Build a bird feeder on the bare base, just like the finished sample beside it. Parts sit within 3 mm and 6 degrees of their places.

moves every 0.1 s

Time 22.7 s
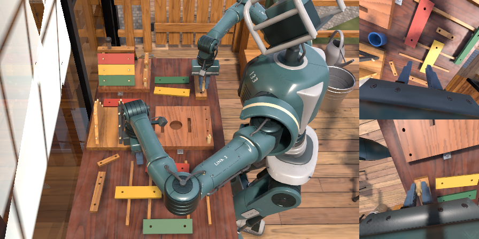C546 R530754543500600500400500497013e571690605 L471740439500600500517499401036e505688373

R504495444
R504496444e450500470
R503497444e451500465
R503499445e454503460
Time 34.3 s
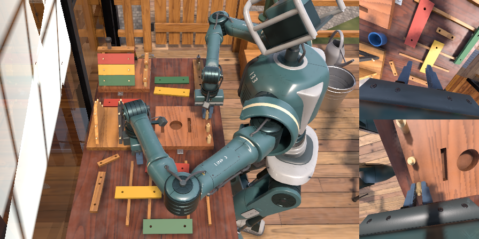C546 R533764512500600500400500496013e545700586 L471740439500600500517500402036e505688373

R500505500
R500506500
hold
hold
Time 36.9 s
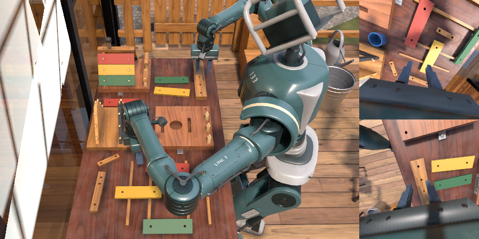C546 R529747562500600500400500497034e588688610 L471740439500600500517500401036e505688373

R497501554
R496503553
R496505552
R497509546
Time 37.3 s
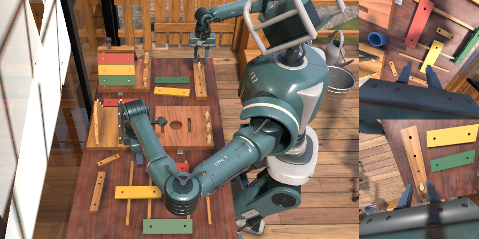C546 R528748588500600500400500497034e598688611 L471740439500600500517500401036e505688373

R498513536
R498514521
R499513508
R500508501
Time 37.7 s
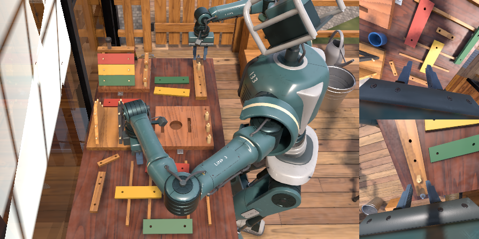C546 R527754596500600500400500496034e600690611 L471740439500600500517500402036e505688373

hold
hold
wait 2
R500509499
R500519499
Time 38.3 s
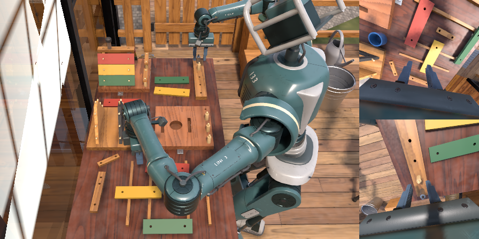C546 R527755596500600500400500496034e600690611 L471740439500600500517500401036e505688373

R500524500
R499523500e495502500
R500520500
R500514500
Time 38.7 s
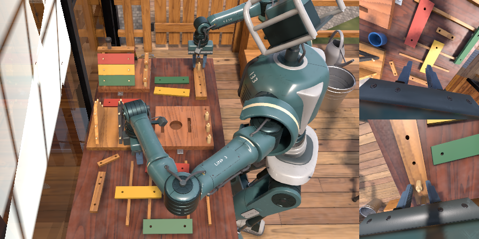C546 R527765595500600500400500497034e598692611 L471740439500600500517500401036e505688373

R501508500
hold
hold
R500500500500500500474
hold
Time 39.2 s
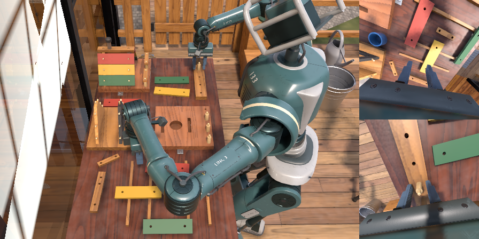C546 R527767595500600500400500496034e598692611 L471740439500600500517500401036e505688373

hold
hold
hold
hold
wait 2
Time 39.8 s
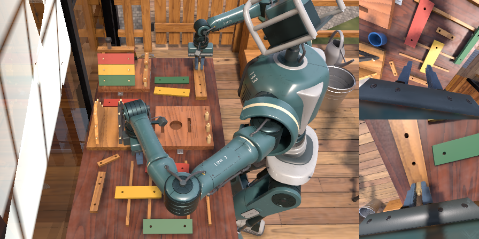C546 R527767595500600500400500496013e598692611 L471740439500600500517500401036e505688373

R500494500
R500488500
R500486500
R500486497
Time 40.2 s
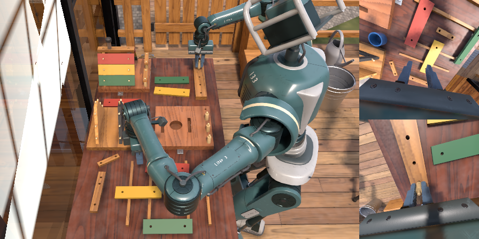C546 R527763595500600500400500496013e599691611 L471740439500600500517500401036e505688373

R501483485
R502481471
R503484458
R503488449
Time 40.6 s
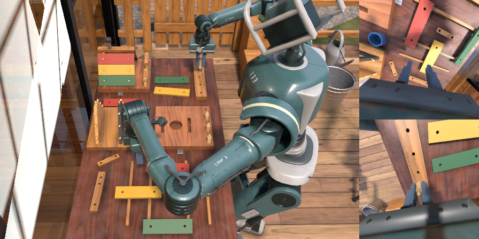C546 R528756584500600500400500497013e597690611 L471740439500600500517500402036e505688373

R503492446
R504494446e473499497
R505495446e468497495
R504496447
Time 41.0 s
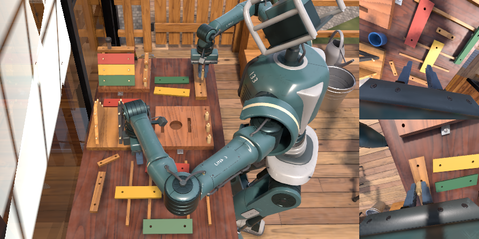C546 R529753564500600500400500496013e586690610 L471740439500600500517500401036e505688373

R504497446
R504499445
R504502448
R504506452
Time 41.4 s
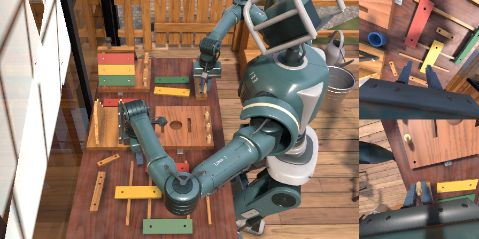C546 R531752538500600500400500496013e567692603 L471740439500600500517499401036e505688373

R503512466
R501518481
R500519492
R500515498
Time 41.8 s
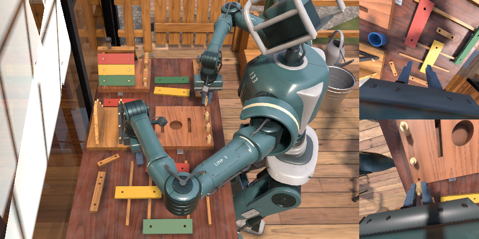C546 R532759527500600500400500496013e558696598 L471740439500600500517500401036e505688373

R500508500
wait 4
R500500500
hold
hold
hold
R500502500
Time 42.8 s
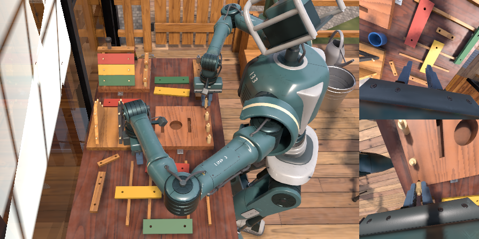C546 R532761527500600500400500497013e558698598 L471740439500600500517500402036e505688373

R500503500
R500505500
R500505500
R500506500
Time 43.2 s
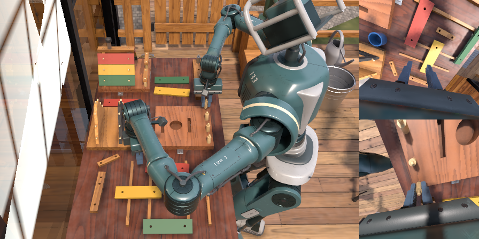C546 R532763527500600500400500497013e558699598 L471740439500600500517500402036e505688373

R500506500
R500505500e499499499
R500505500
R500505500
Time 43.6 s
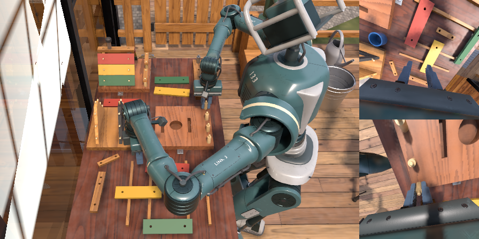C546 R532765527500600500400500496013e558699597 L471740439500600500517500401036e505688373

R500504500
hold
hold
R500501500500500500510
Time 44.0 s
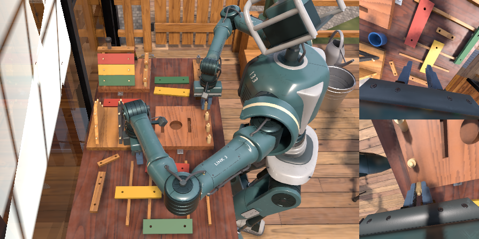C546 R532766527500600500400500496013e558699597 L471740439500600500517500401036e505688373

hold
hold
hold
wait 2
R500490500 L491505506500497500500
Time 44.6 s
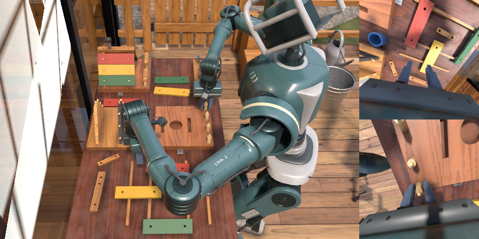C546 R532766527500600500400500496023e558700597 L471740440500600500518500402036e505688373

R500481500 L482511512500494500500
R500476500 L472517519500492500500
R500476501 L465521523500490500500
R499476506 L463523524500488500500
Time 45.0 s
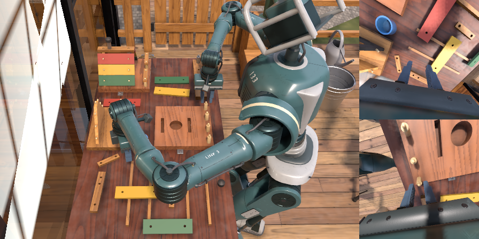C546 R532756528500600500400500496023e558695598 L458748448501600499531499405036e498690383

R498477513500501500514 L463524524500488501500
R496480528500504500500 L464525524500488501500
R494484541500506499500 L466527523500489501500
R493488548500507499500 L471527519501490501500
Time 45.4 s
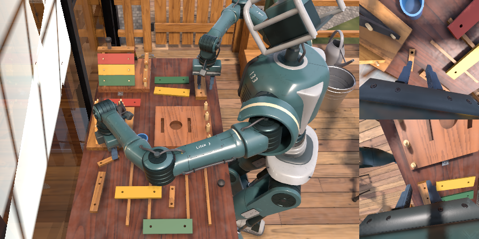C546 R530747541500600500400500503037e568690604 L443759458501600499547499412036e490695399

R493491549500508500500 L479524514501492501500
R493492549500509500500 L488519507500495500500
R493492550500509500500 L495514503
R493493550501509500500 L499508501500499501500
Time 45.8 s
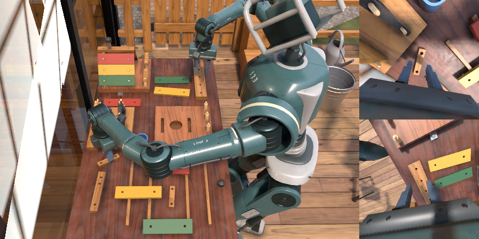C546 R527744563500600499401501516037e584688609 L438767461501600499552499415036e489700407

R493493550501509500500e524495505
R494494548501509500500e520496502
R494494547501508500500e518497501
R494495542500506500500
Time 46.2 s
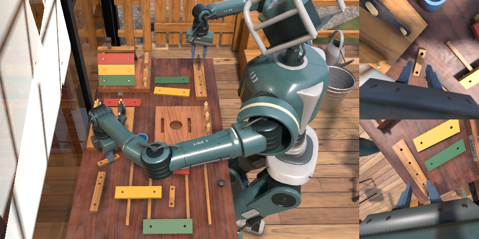C546 R525742582501600500404501527037e594687611 L438767461500600499553500415036e489700407

R494496535500504500500
R496497525501503500500
R498498516
R499499507
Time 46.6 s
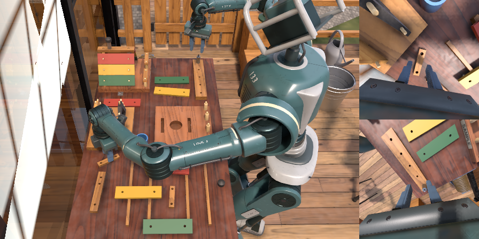C546 R523740594501600500405501532037e596687611 L438767461500600500553500415036e489700407

hold
R500500500
hold
L500502500
L499508499
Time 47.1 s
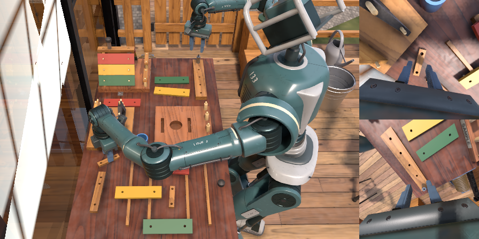C546 R523740594501600501405501532037e596687611 L438768461500600500553500415036e489700407

L499515498
L499516499
L500513500
hold
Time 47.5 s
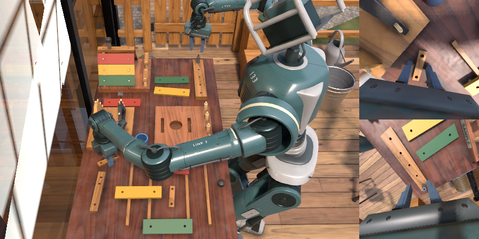C546 R523740594501600501405501532037e596687611 L438774460500600499553499415036e489703408

L500502500
L500500500500501499474
hold
L500500500500500500500
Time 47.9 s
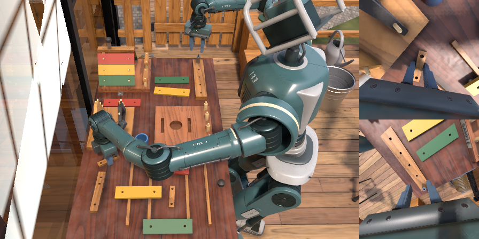C546 R523740594501600501405501532037e596687611 L438774460501600499552499414018e489703409

hold
hold
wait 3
L502490501500499500500
L507479504500497500500
